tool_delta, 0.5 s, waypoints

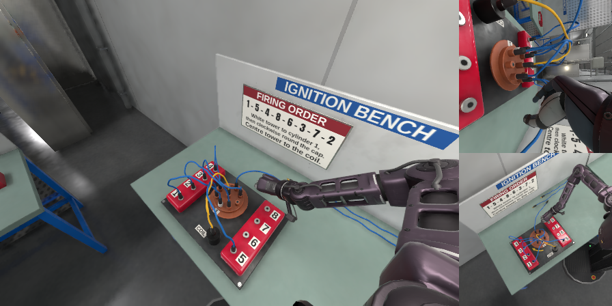R 134 586 388, 10 79 61, -96 -9 27, 16, tips 12 19 105, 13 59 105, 5 36 62, -8 34 55, -18 33 50. Base. Camera 1569, 0 72 70, 100 0 0

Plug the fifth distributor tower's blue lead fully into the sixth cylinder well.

R505406518541503556501t500500500i500500500m500500500r500500500l500500500 B500500500
